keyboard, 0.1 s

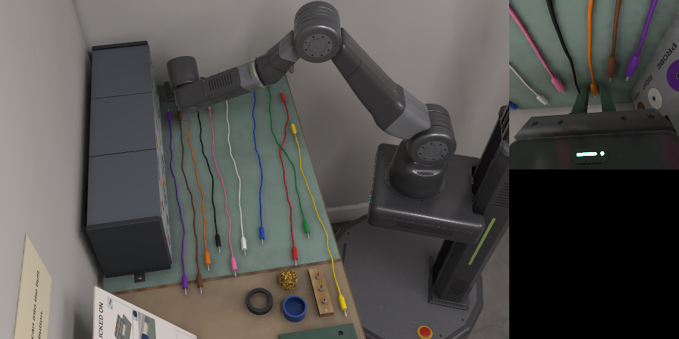R -203 1115 1196, -8 87 49, -99 0 -17, 20. Base. Camera 1130, -1 77 64, 100 1 0

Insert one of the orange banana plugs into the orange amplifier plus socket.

> x20
